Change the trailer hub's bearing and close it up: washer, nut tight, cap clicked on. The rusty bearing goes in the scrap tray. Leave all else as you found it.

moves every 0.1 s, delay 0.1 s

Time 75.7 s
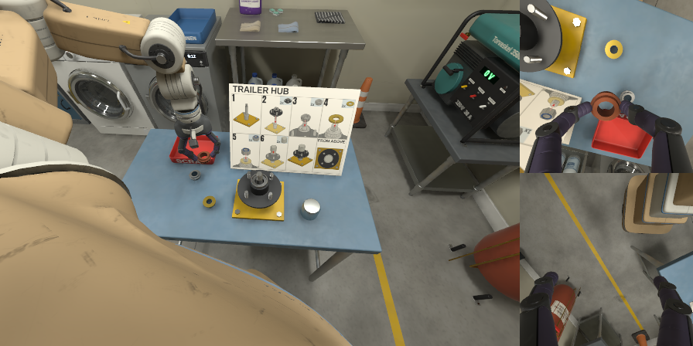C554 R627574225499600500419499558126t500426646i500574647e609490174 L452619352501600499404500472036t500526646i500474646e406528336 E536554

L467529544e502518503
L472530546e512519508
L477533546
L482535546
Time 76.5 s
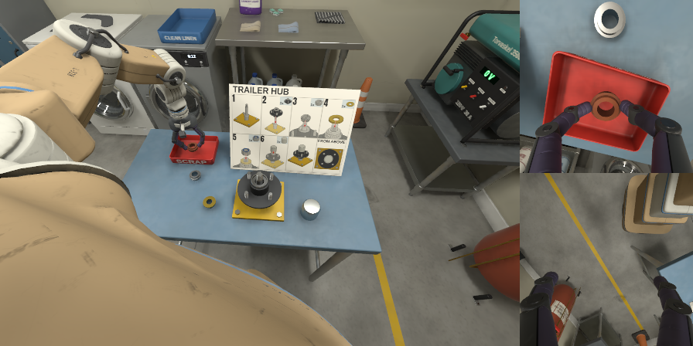C554 R627574225500600500419499558126t500426646i500574647e609491174 L431646387500600499404500472036t500526646i500474646e422545342 E536554

L502516502
L502509500
hold
hold
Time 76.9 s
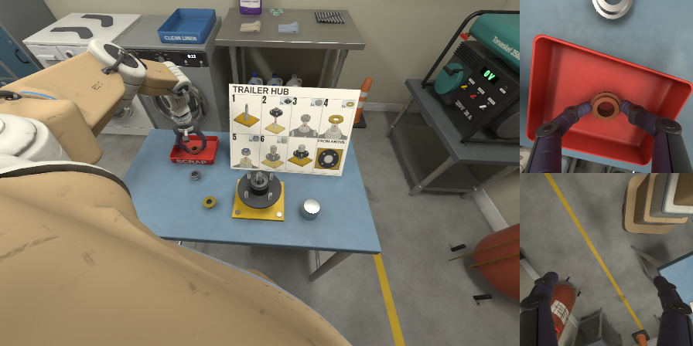C554 R627574225500600500419499558126t500426646i500574647e609491174 L431652389500600500404500472036t500526646i500474646e427551342 E536554

hold
L500502500t500488496i500519494
Lt500496499i500507499
Lt500501500i500499500
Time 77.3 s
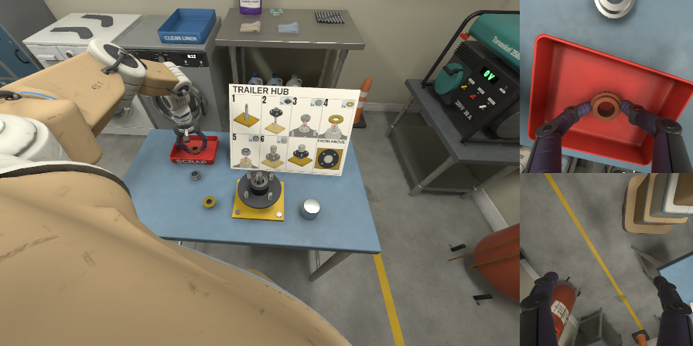C554 R627574225500600500419499558126t500426646i500574647e609491174 L431652389500600500404500472036t500526646i500474646e427551342 E536554

Lt500503500i500497500
Lt500504500i500495500
Lt500509500i500492500
L500499499t500507500i500492500
L500497499t500504500i500493500
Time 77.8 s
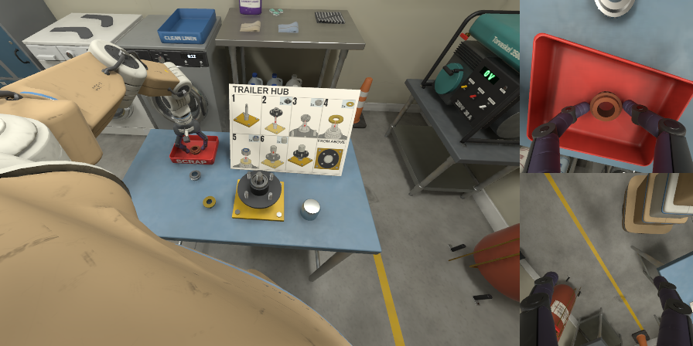C554 R627574225500600500419500558126t500426646i500574647e609491174 L431653389500600500404500472047t500532646i500469646e427552342 E536554

L500494499i500498500
L500489497
L501479487i500501500
L503472475
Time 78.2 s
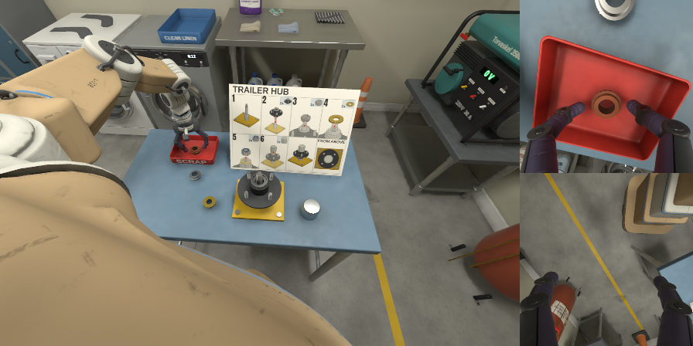C554 R627574225500600500419500558126t500426646i500574647e609491174 L431650389500600500404500472056t500536646i500463646e425549342 E536554

L505476460
L507486450
L508495449
L507503454
